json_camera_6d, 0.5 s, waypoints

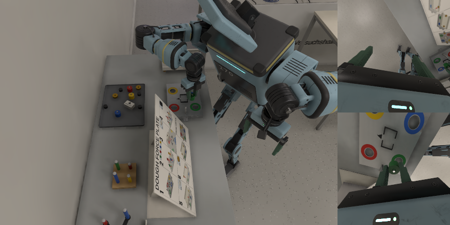R 116 -86 1237, 1 63 78, 83 -43 34, 29. L 316 96 847, 1 63 77, -66 -58 48, 110. Base. Camera 1006, -1 -63 -77
{"right": {"position": [0.116, -0.086, 1.237], "rotation": [-0.553, -0.642, 0.531, 0.833, -0.434, 0.342], "gripper": 0.029}, "left": {"position": [0.316, 0.096, 0.847], "rotation": [-0.753, 0.511, -0.413, -0.657, -0.580, 0.481], "gripper": 0.110}, "base": [0.000, 0.000, 0.000]}

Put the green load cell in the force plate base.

{"right": {"position": [0.137, -0.061, 1.262], "rotation": [-0.553, -0.639, 0.535, 0.833, -0.437, 0.340], "gripper": 0.000}, "left": {"position": [0.316, 0.096, 0.848], "rotation": [-0.753, 0.512, -0.413, -0.657, -0.580, 0.481], "gripper": 0.110}, "base": [0.000, 0.000, 0.000]}
